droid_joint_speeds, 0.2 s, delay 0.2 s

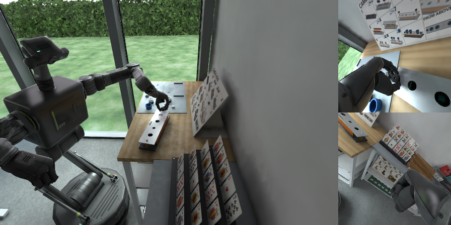R joints 121 94 -78 137 -83 80 -152, 344 -308 166, 0 0 -100, 94 33 0, 0, tips 21 44 80, 17 48 125, 6 43 74, -10 40 66, -22 39 59. L joints 101 66 -86 120 57 -103 100, 476 355 70, 0 0 -100, -61 -79 0, 20, tips 16 -30 123, 24 -65 125, 6 -65 124, -10 -40 64, -21 -39 58. Torso joints 184. Base. Camera 837 -506 654, -29 78 -55, 94 33 -3

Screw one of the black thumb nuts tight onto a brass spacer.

[0.00, 0.00, 0.00, 0.00, 0.00, 0.00, 0.00, 1.00, 0.000, 0.000, 0.000, 0.000, 0.000, 0.000, 0.000, 0.000, 0.000, 0.000, 0.000, 0.000, 0.000, 0.000, 0.000, -0.14, 0.54, 0.15, -0.11, 0.60, 1.38, -2.19, 0.96, 0.000, 0.000, 0.000, 0.000, 0.000, 0.000, -0.002, 0.006, -0.003, 0.000, 0.000, -0.005, -0.002, 0.001, -0.006, 0.000, 0.000, 0.000, 0.00]
